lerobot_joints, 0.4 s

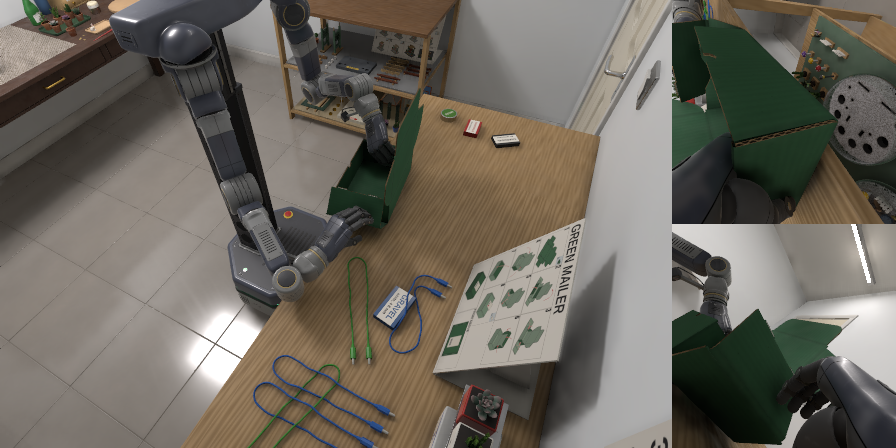R joints 36 38 -3 44 96 -107 -115, 534 -250 65, 43 76 -48, -7 56 82, 45, tips 15 17 124, 21 77 125, 4 77 125, -12 77 122, -28 79 109. L joints 46 13 -70 109 16 -63 -71, 497 70 27, 70 23 -68, -17 97 15, 4, tips 13 -46 123, 21 -66 124, 4 -65 124, -12 -63 121, -28 -65 109. Torso joints 632. Base. Camera 810 -815 848, -33 54 -77, 88 47 -5
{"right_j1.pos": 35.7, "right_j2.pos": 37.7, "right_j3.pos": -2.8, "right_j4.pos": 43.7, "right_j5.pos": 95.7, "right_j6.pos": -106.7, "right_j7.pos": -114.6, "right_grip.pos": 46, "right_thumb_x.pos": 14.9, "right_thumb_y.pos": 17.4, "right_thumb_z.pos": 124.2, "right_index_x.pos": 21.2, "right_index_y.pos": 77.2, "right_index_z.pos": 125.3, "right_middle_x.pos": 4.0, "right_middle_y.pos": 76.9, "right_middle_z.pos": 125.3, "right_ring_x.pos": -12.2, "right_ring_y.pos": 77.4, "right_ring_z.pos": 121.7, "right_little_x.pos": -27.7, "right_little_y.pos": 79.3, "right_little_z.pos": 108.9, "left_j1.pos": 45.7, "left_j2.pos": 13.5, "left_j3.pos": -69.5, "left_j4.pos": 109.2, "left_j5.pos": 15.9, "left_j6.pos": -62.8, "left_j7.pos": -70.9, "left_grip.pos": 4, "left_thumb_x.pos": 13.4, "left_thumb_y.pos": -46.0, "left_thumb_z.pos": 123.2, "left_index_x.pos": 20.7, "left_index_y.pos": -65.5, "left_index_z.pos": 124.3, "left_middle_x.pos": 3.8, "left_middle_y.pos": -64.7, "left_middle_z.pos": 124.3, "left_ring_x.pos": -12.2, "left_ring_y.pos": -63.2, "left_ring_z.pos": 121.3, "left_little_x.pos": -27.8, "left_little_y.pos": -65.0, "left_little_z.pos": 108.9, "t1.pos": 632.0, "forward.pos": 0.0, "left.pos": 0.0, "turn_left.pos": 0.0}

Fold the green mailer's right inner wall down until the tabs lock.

{"right_j1.pos": 35.0, "right_j2.pos": 37.0, "right_j3.pos": -2.7, "right_j4.pos": 45.0, "right_j5.pos": 95.8, "right_j6.pos": -106.0, "right_j7.pos": -114.0, "right_grip.pos": 46, "right_thumb_x.pos": 15.0, "right_thumb_y.pos": 17.2, "right_thumb_z.pos": 124.3, "right_index_x.pos": 20.2, "right_index_y.pos": 76.2, "right_index_z.pos": 125.3, "right_middle_x.pos": 4.0, "right_middle_y.pos": 77.0, "right_middle_z.pos": 125.3, "right_ring_x.pos": -12.3, "right_ring_y.pos": 77.2, "right_ring_z.pos": 121.6, "right_little_x.pos": -27.7, "right_little_y.pos": 78.8, "right_little_z.pos": 109.0, "left_j1.pos": 47.3, "left_j2.pos": 11.6, "left_j3.pos": -70.3, "left_j4.pos": 108.5, "left_j5.pos": 15.2, "left_j6.pos": -60.7, "left_j7.pos": -73.5, "left_grip.pos": 0, "left_thumb_x.pos": 19.1, "left_thumb_y.pos": -75.4, "left_thumb_z.pos": 106.8, "left_index_x.pos": 20.7, "left_index_y.pos": -52.7, "left_index_z.pos": 119.6, "left_middle_x.pos": 4.6, "left_middle_y.pos": -58.0, "left_middle_z.pos": 122.2, "left_ring_x.pos": -11.8, "left_ring_y.pos": -59.7, "left_ring_z.pos": 120.3, "left_little_x.pos": -27.7, "left_little_y.pos": -64.9, "left_little_z.pos": 108.9, "t1.pos": 631.4, "forward.pos": 0.1, "left.pos": 0.0, "turn_left.pos": 0.0}
